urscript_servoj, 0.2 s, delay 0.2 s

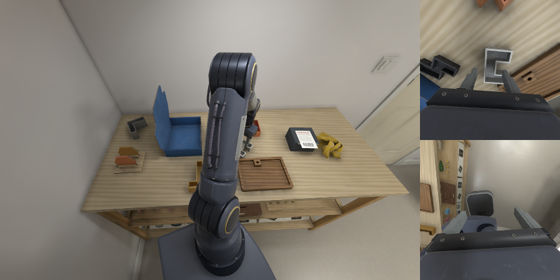R joints -9 9 14 78 -21 101 21, 398 -199 1263, 0 0 -100, 0 -100 0, 110. L joints 32 22 -16 101 -11 44 -11, 337 510 932, 0 0 -100, 47 -88 0, 57. Torso joints 560. Base. Head 69 50. Camera 0 73 1569, 23 60 -77, 93 -36 0
servoj([-0.1573, 0.1513, 0.2510, 1.3643, -0.3645, 1.7630, 0.3629]) # right
rq_move(0) # right
servoj([0.5567, 0.3872, -0.2870, 1.7572, -0.1908, 0.7604, -0.2001]) # left
rq_move(124) # left
set_torso([0.560])
set_base([0.000, 0.000, 0.0000])
set_head([1.2021, 0.8716])

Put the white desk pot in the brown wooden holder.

servoj([0.5759, 0.4327, -0.2826, 1.7683, -0.1849, 0.7025, -0.2152]) # left
rq_move(142) # left
set_base([0.000, 0.000, -0.0002])
